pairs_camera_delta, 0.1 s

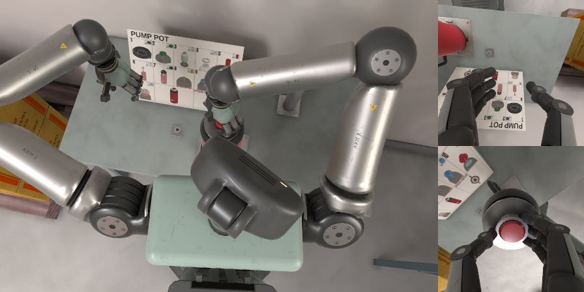R 9 -75 952, 2 30 95, 72 66 -22, 50, tips 0 -32 144, 23 26 146, 0 35 146, -23 27 146. L -293 -175 987, 1 28 96, -98 -17 6, 54, tips 0 37 145, 23 -35 147, 0 -35 147, -23 -35 147. Base. Camera 1225, 0 -30 -95

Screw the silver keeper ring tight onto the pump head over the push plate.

R: position x=+1 y=+1 z=+0 rotation rx=+0.4 ry=+7.2 rz=+24.5 grip=-15 thumb thumb_x=+0 thumb_y=+34 thumb_z=-13 index index_x=+0 index_y=-17 index_z=-5 middle middle_x=+0 middle_y=-20 middle_z=-4 ring ring_x=+0 ring_y=-18 ring_z=-5 | L: position x=+0 y=+0 z=+0 thumb thumb_x=+0 thumb_y=+1 thumb_z=+0 index index_x=+0 index_y=+0 index_z=+0 middle middle_x=+0 middle_y=+0 middle_z=+0 ring ring_x=+0 ring_y=-1 ring_z=+0 | base forward=+0 left=+0 turn_left=+0.0
